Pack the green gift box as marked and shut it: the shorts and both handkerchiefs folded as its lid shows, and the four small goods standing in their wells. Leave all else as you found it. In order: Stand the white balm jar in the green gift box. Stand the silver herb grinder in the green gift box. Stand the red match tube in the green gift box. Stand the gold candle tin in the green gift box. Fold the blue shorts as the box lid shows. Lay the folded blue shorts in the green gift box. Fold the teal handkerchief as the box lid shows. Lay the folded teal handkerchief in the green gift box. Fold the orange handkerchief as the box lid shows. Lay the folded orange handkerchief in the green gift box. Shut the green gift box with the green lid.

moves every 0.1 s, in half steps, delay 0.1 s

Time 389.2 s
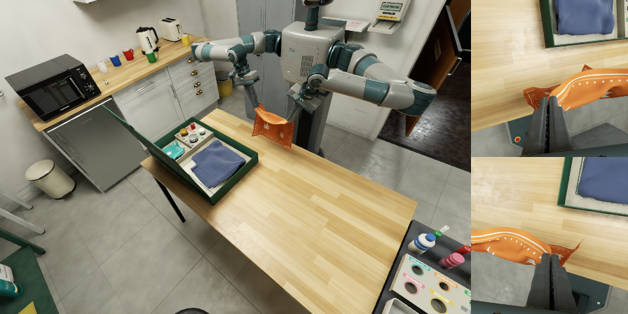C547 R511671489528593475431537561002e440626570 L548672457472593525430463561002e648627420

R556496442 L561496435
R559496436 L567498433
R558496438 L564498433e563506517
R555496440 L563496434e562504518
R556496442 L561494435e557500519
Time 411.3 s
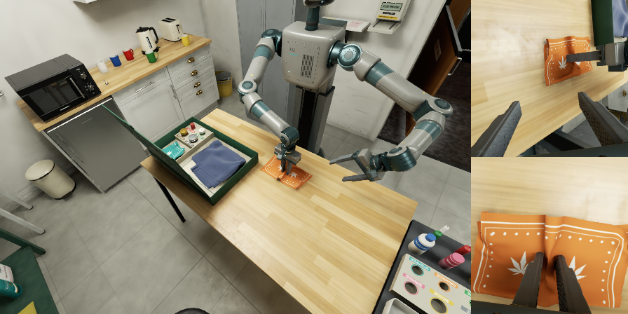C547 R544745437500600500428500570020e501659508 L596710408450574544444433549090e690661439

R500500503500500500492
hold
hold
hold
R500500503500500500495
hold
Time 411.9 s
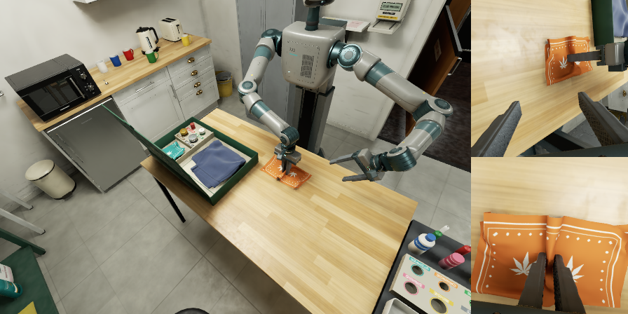C547 R544745436500600500428500570013e501659508 L596710408450574544444433549090e690661439

R501500504500500500503
hold
R500500503500500500495
hold
hold
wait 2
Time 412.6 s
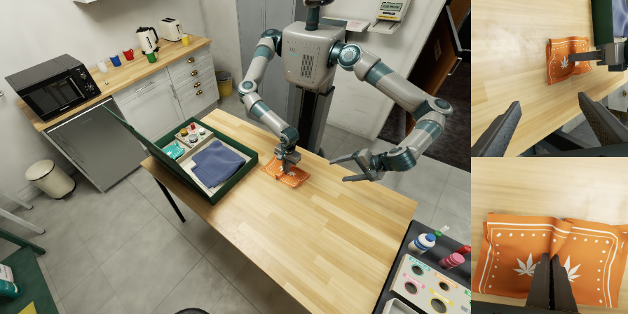C547 R544745436500600500428500570002e501659508 L596710408450574544444433549090e690661439

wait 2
R501490504
R501480504
R500470503
R500468503
R498468504
R498468504
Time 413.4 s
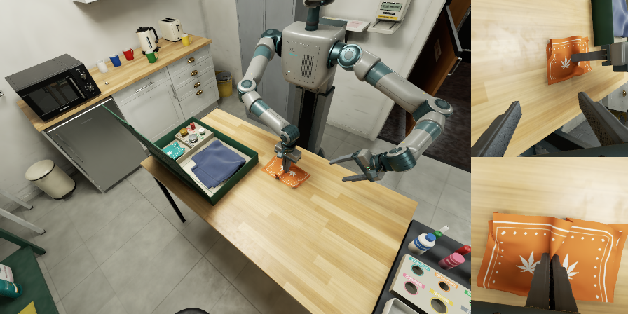C547 R545741436500600500428500570002e500656508 L596710408450574544444433549090e690661439

R500468503
R500470503
R500478503
hold
hold
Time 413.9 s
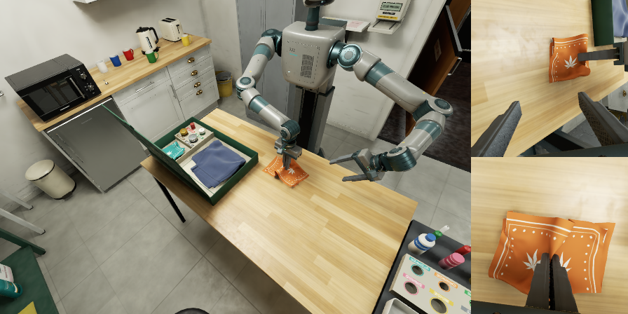C547 R544735437500600500428500570002e499653508 L596710408450574544444433549090e690661439

hold
R500484503
R501470504
R500460503
R500458503
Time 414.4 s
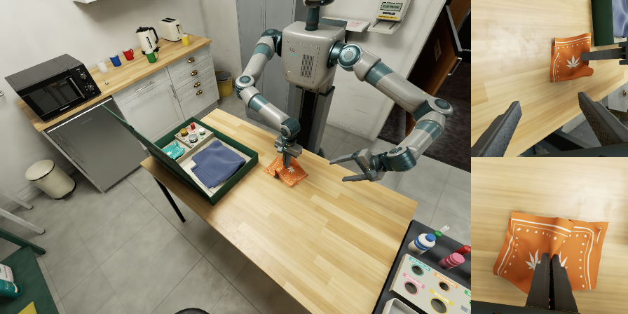C547 R544732437500600500428500570002e498651508 L596711408450574544444433549090e690661439

R501458502
R501462504
R501472504
hold
hold
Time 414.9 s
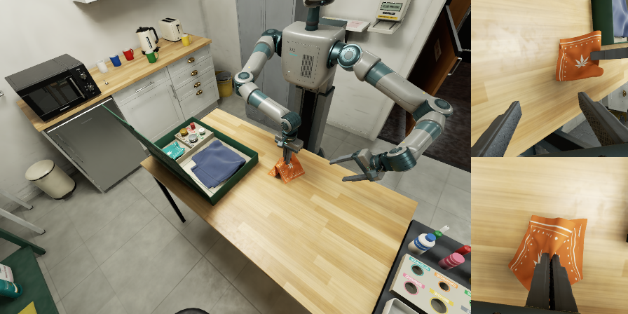C547 R544724437500600500428500570002e497647507 L596710408450574544444433549090e690661439

hold
R500482503498500501500
R498464504497500502500
R498452504497498502500
R496450505498498504500
R496450505498498504500
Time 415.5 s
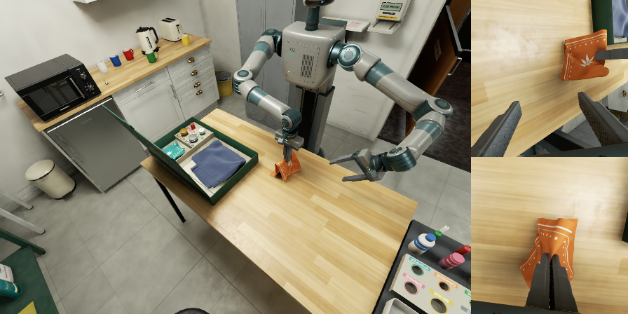C547 R544719437499600499428500570002e496643508 L596710408450574544444433549090e690661439

R498448504
R498448504497500502500
R498452507497500502500
R499466506
hold
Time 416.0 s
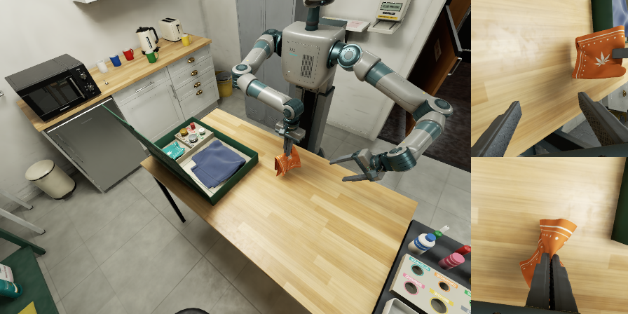C547 R544708437497600497428500569002e495636508 L596711408450574544444433549090e690661439

hold
hold
hold
hold
hold
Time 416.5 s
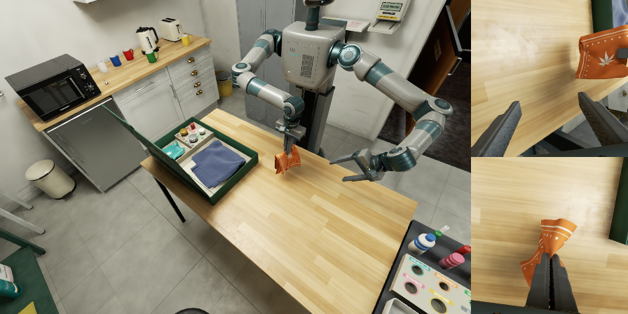C547 R544707437496600497427500569002e495635508 L596711408450574544444433549090e690661439

R498498504
hold
R498498504
hold
hold
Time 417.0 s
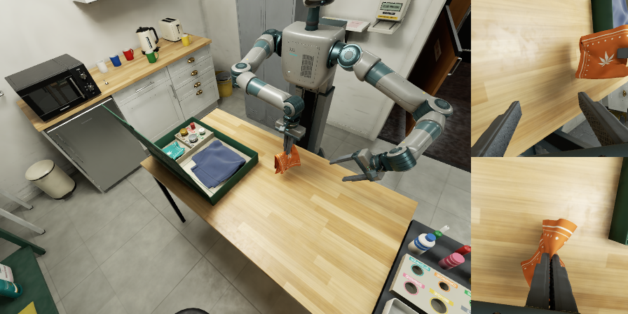C547 R544707437496600497427500569002e495635508 L596711408450574544444433549090e690661439

hold
hold
hold
hold
hold
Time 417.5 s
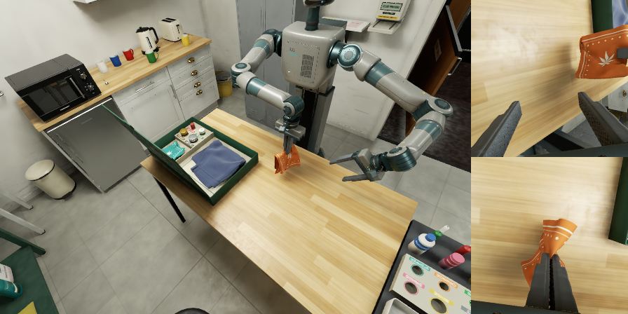C547 R544707437496600497427500569002e494635508 L596711408450574544444433549090e690661439

R493478511498498501500 L493482518501500502500
R485458517497496502500 L486466531502500503500
R479444522497496502500 L482452542504500505500
R480442523497496502500 L480450546504500505500
R480442523 L481450545504500505500
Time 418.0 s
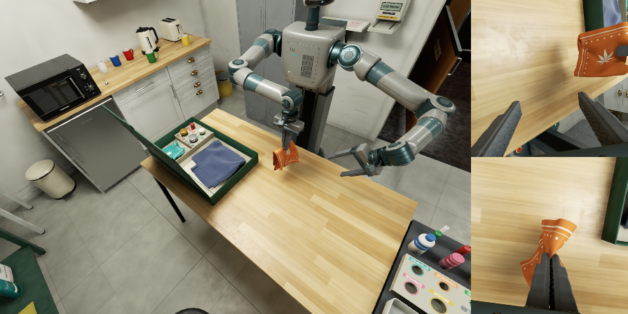C547 R540699440495600494426500567002e490629510 L593704414448572545446431548090e692658440

R477446523498496501500 L480454543504500505500
R460460531 L477458543505500506500
R443474544500498503500 L472464542506500505500
R429484552 L466468541506500505500
R426486555 L465470540505500506500
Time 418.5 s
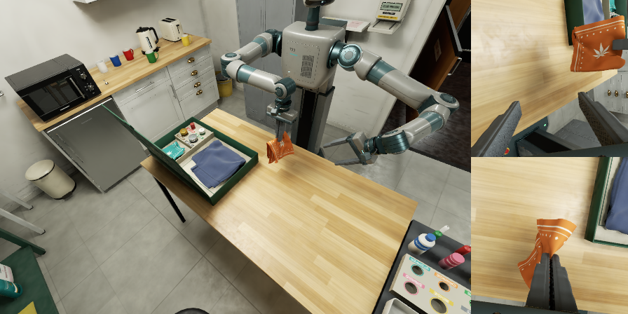C547 R531690447494600493425500566002e480624517 L588695422446569548448427545090e693656440

R425486553 L466470541505500506500
R428486553500500500500 L468470540505500506500
R429486552 L468470540505500506500
R428488553 L468470540505500506500
R426488552 L467470539506500508500
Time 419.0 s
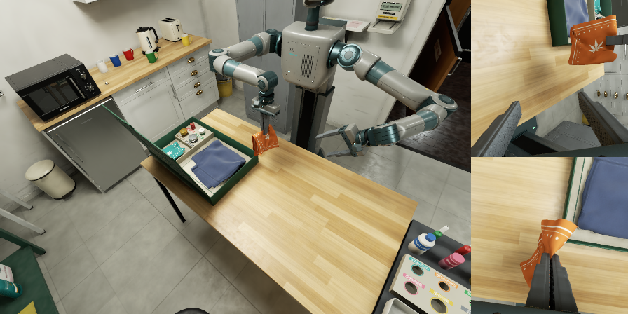C547 R514688459494600492425500566002e465623530 L580689431442565550451424543090e692657440

R430488549498502501500 L468472537505500506500
R453490537 L478480527504500505500
R477494520 L489488516
hold
hold
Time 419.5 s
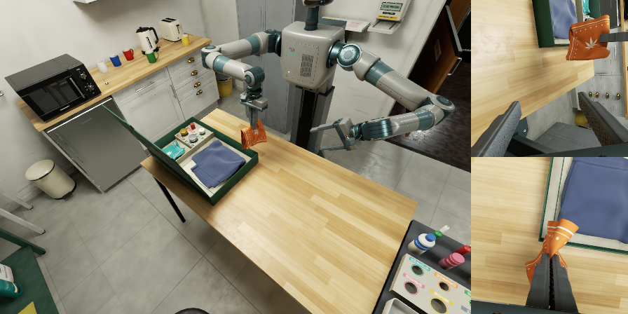C547 R504686465493599492425500566002e458622539 L576685436441562552454421541090e691658439

hold
hold
hold
B504496500
B512487500
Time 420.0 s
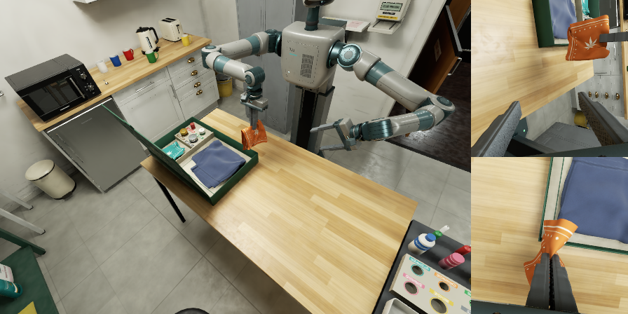C547 R504686465493599492425500566002e457622538 L575685436440561552454421541090e690658439

B522476500
B531467500
B537462500
B538460500
B536461500
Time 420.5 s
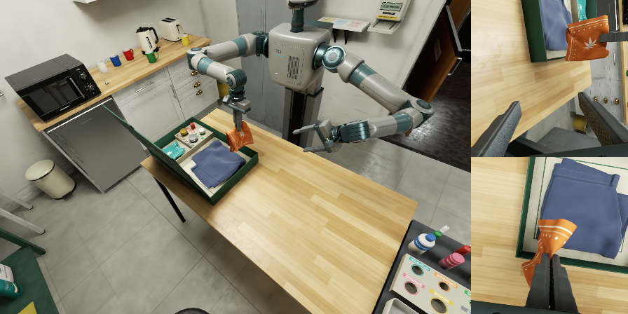C547 R482687464493599492425500566002e438623538 L553686435441561552454421540090e671659438

B531467500
B524475500
B513486499
hold
hold
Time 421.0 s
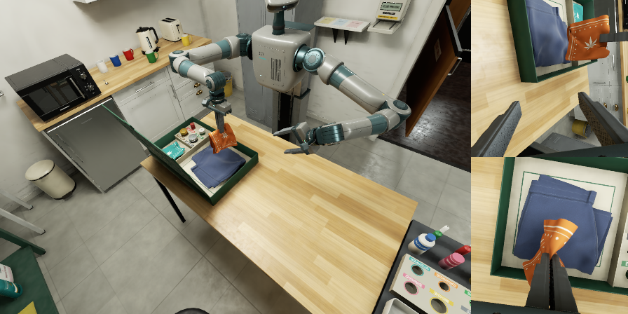C547 R463687464494599492425501566002e417622537 L534686435441562552454421541090e650658438

hold
hold
hold
hold
hold
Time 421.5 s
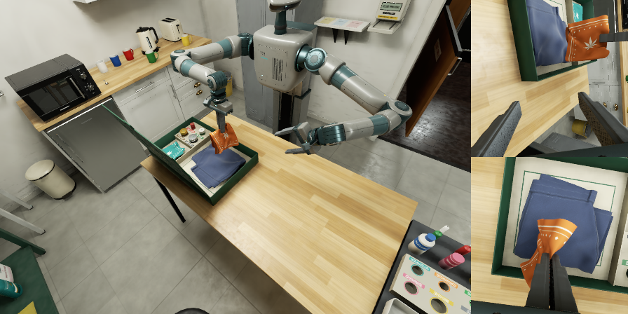C547 R464687464493599492425500567002e417622537 L535686434441561552454421541090e650659438

hold
hold
hold
hold
hold
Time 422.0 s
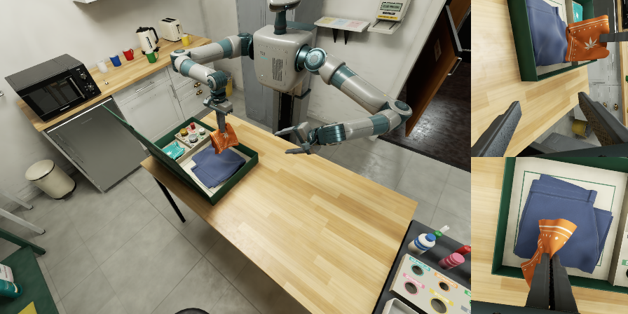C547 R464686464493599492425500566002e417622537 L535685434440561552454421541090e650658438

hold
hold
hold
hold
hold
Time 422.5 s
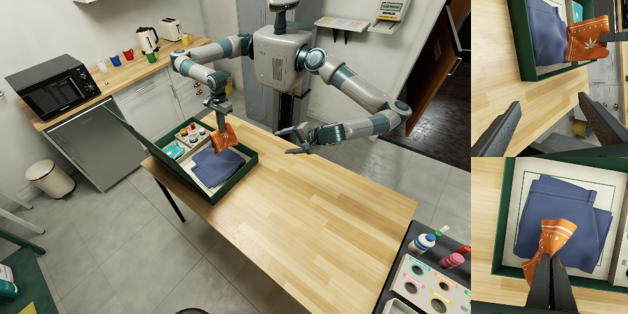C547 R464686464493599492425500566002e417622537 L535685434440561552454421541090e650658438

R467498513
R434498523498500501500
R409498530
R406500532
R406500529498500501500
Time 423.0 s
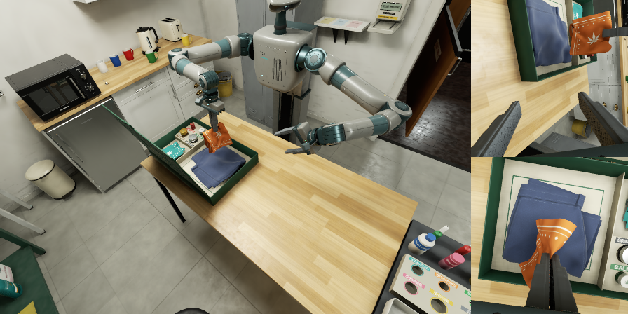C547 R450686468493599491425500566002e411623546 L535685434440561552454421541090e650658438

R409498530
R409498530
R408498531500500503500
R405498531
R405498531498500504500
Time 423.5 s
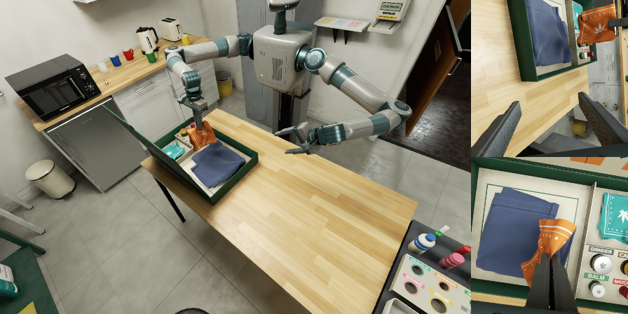C547 R432687473492599491425500566002e405625557 L535685434440561552454421541090e650658438

R405500531
R408500531
R412500533
R419500535
R420500537
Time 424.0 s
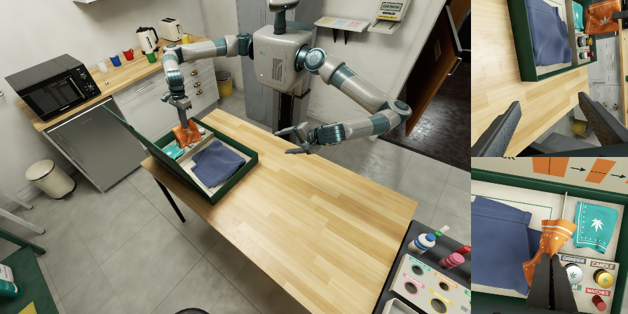C547 R411687480491599490425500566002e399626569 L535685434440561552454421541090e650658438

R421500538e487502543
R421500538e489502541
R422500540e491500540
R422500540
R421500538
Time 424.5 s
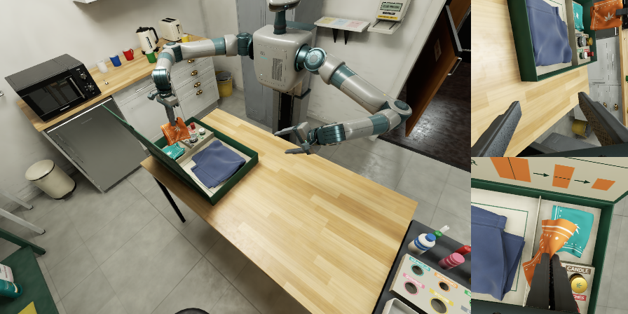C547 R393687488491599490425500566002e397627579 L535686434440561552454421541090e650658438

R421500538
R421500538
R421500538
R421500538
R423500537
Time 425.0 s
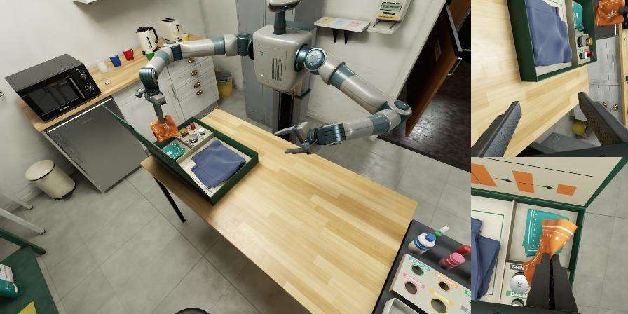C547 R373688497491599490425500566002e395628587 L535685434440561552454421541090e650658438

R424500539
R434504539
R443508537
R450512536
R453512537
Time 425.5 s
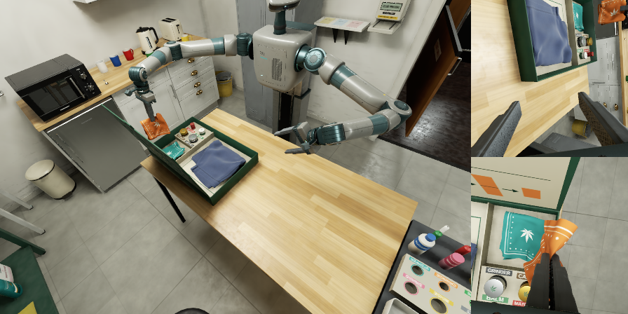C547 R358689505491599490425500566002e394630591 L535685434441561552454421541090e650658438

R453512537
R454512535
R454512535
R457512536
R470518526
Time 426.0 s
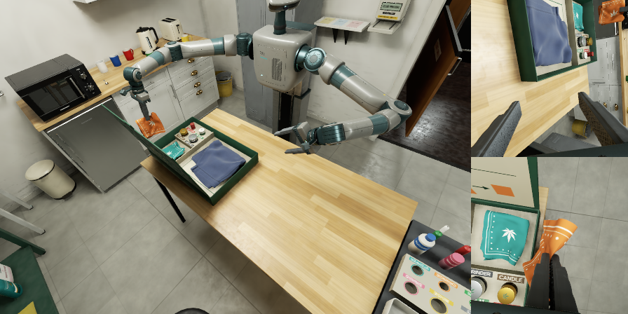C547 R348692511491599490425500566002e394631594 L535685434441561552454421541090e650658438

R482526516502500503500
R493532508
R496532505504500505500
R498532504
R498532504501500504500
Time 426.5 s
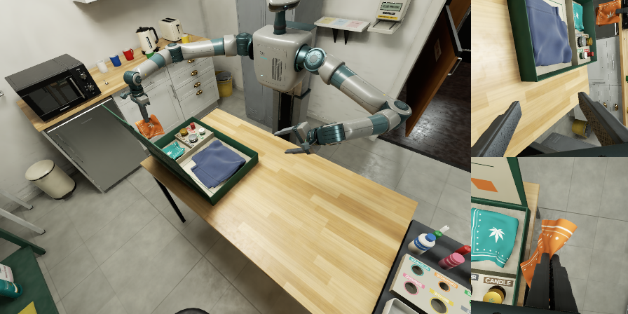C547 R345700514489599492425497566002e394634595 L535685434441561552454421541090e650658438

R499532506
R499530506502500503500
R499520506
R500508503
R501500502
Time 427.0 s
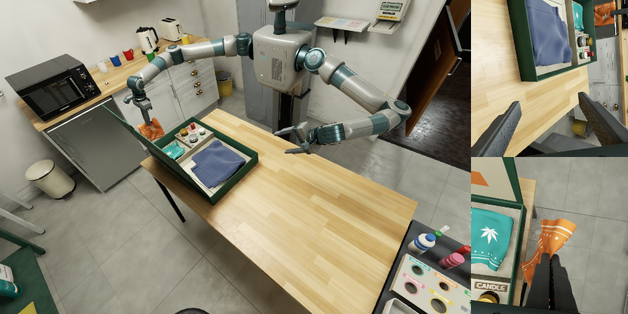C547 R344705515487599493425495566002e394637595 L535685434441561552454421541090e650658438

hold
hold
hold
hold
R501498502
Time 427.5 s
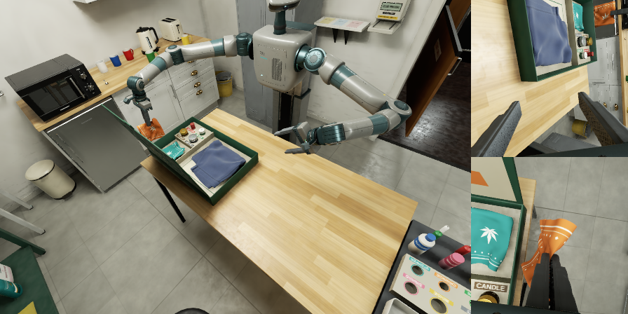C547 R344705515487599493425495566002e394637595 L535685435441561552454421541090e650658438

R503498500
hold
hold
hold
hold
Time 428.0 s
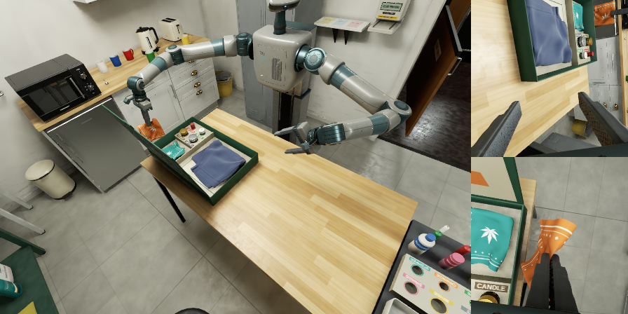C547 R344706515487599493425495566002e394637595 L535685434441561552454421541090e650658438

R511502494501502502500
R520506487504502505500
R528508481506500505500
R530508480506500505500e502494473
R531506481506500505500
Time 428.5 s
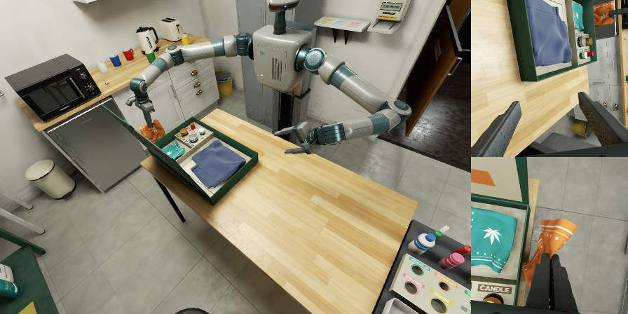C547 R348707512485599496426491566002e394637593 L535685435441561552454421541090e650658438

R531506481506502505500
R531508481506502505500
R528508481506502505500
R528508481506500505500
R527508482508500504500
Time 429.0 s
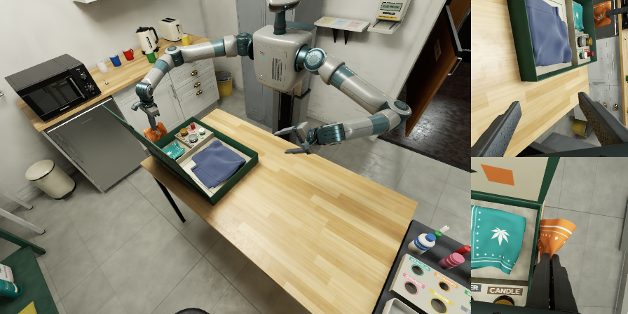C547 R354709507481598501427485567002e394636588 L535685434441561552454421541090e650659438

R525510483509500505500
R525510483509502505500
R525510483508502507500
R525508483508502507500
R525508483509500505500
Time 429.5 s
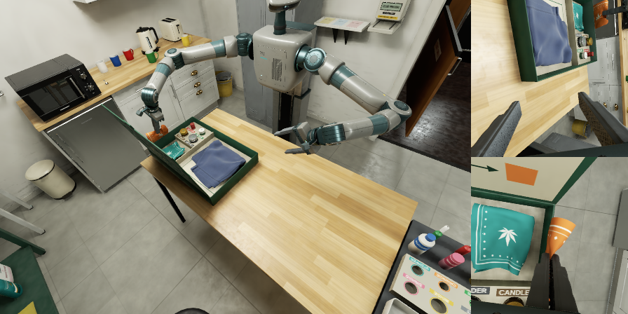C547 R360711502476597508428477566002e396637581 L535685434441561552454421541090e650659438

R525510483509500505500
R523512484506500505500
R520514487506500505500
R519514485506500505500
R517514487506502505500
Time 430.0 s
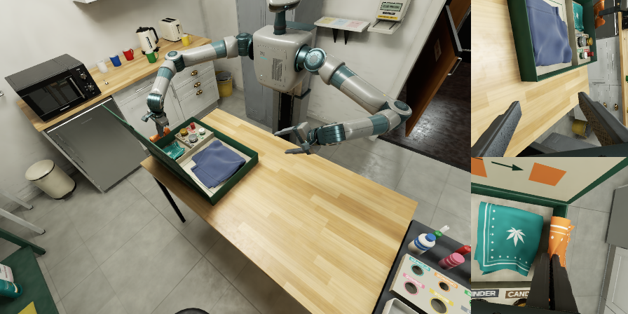C547 R365715498472595514430470565002e398638572 L535685434441561552454421541090e650659438

R519514485506502505500
R517514487506502505500
R519514488505500506500
R519514488505500506500
R517516489506500505500
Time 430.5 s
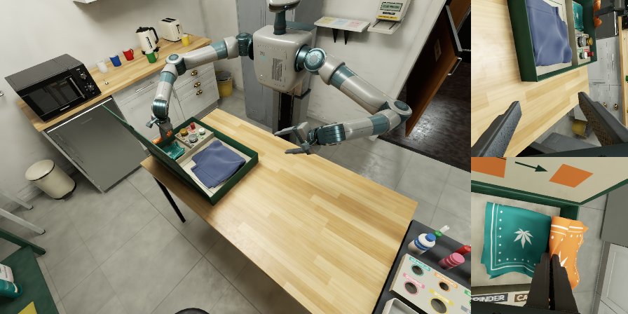C547 R369718495469593518432464564002e400639567 L535686434441561552454421541090e650659438

R514516489506500505500
R513516490506500505500
R514516492505500504500
R512516493505500504500
R512516493504500505500
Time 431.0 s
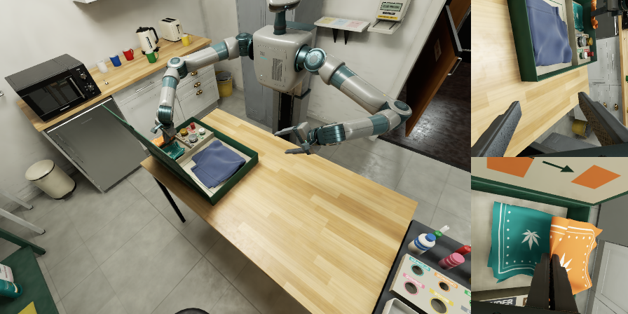C547 R372722492466591523433459562002e403641560 L535686434441561552454421541090e650659438

R514516492505500506500
R512516493
R509510495504500502500
hold
hold
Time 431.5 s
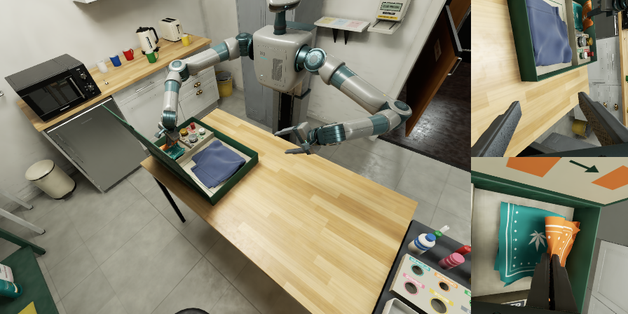C547 R375725490463589526434455560002e405644555 L535686434441561552454421541090e650659438

hold
hold
hold
R498500504
hold
hold
R500498503
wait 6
R506504498501500502500
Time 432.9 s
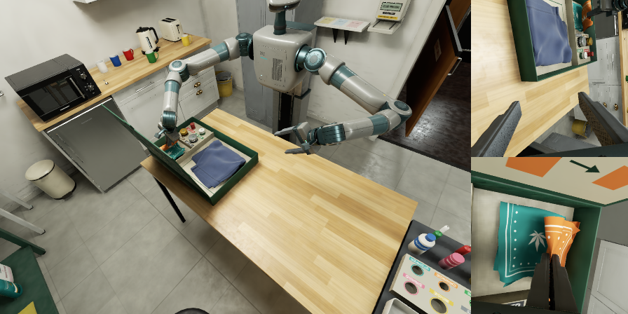C547 R375726490463589526434455560002e405644555 L535685434441561552454421541090e650659438

R511510491502500503500
R514514489505500504500
R516514488505500504500
R516514488505502504500
R516514488504500505500
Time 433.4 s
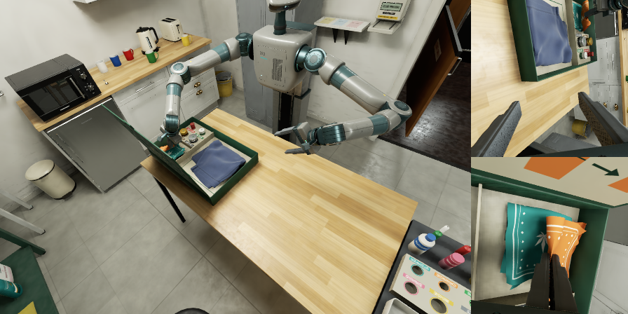C547 R378729487461587529436451559002e408646550 L535686434441561552454421541090e650659438

R516514488504500505500
R516514488504500505500
R514514489
R513514490504500505500
R511514491504500505500
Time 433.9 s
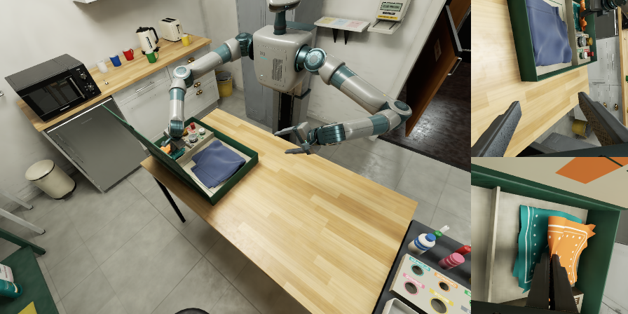C547 R381732484459585532437448558002e412648545 L535685434441561552454421541090e650659438

R513514490504500505500
R511514489502500503500
R513512490504500505500
R513514490
R513512490504500505500
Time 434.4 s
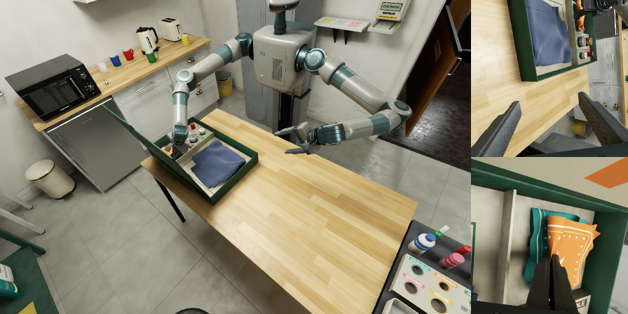C547 R383735481456583534439444556002e416651540 L535685434441561552454421541090e650659438

R508508497
R504502499
hold
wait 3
R500500503500500500510
R501500502
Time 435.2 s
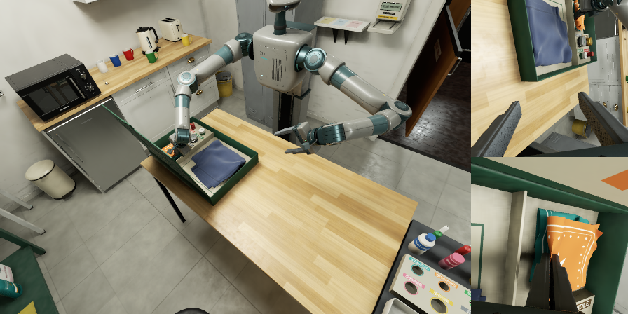C547 R385737480455582536440443556002e418653537 L535685434440561552454421541090e650659438

hold
R501500502500500500505
R501502502
R503500500
R506494498499500498500
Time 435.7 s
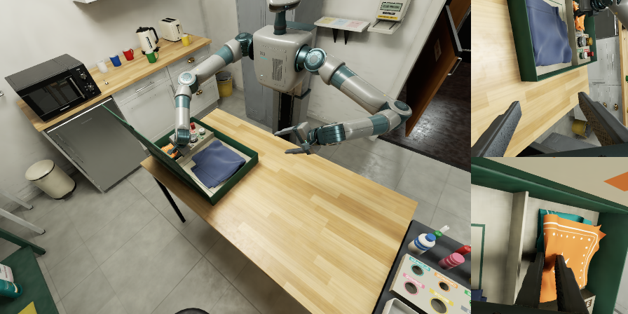C547 R385738480455582536440443556017e419653536 L535685434440561552454421541090e650659438

R511484494
R514480492498500497500
R515478491498500497503
R515478491
R515478491499500498500
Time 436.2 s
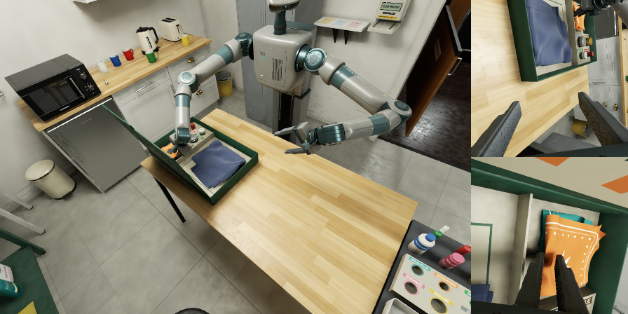C547 R387735477456583535439444556020e419651535 L535685434440561552454421541090e650659438

R515478491499500498500
R515476491496500498507
R519466498492500496500
R522452508488500494506
R522442516485498494500
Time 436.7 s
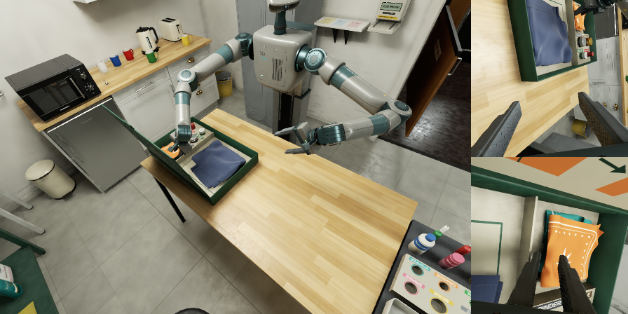C547 R391729475458585532438447558033e417647537 L535686434440561552454421541090e650659438

R523440517484498495506
R523440517484500495500
R525440516485500494506
R524440514484500492500
R524444514487498493500
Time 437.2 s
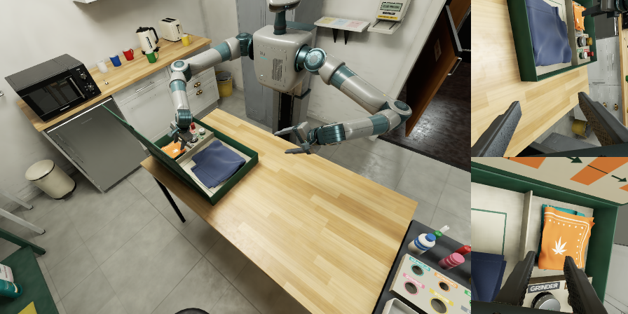C547 R396717478460589521436456563045e410639546 L535685434440561552454421541090e650659438

R516460511491500495500
hold
hold
R500498503
hold
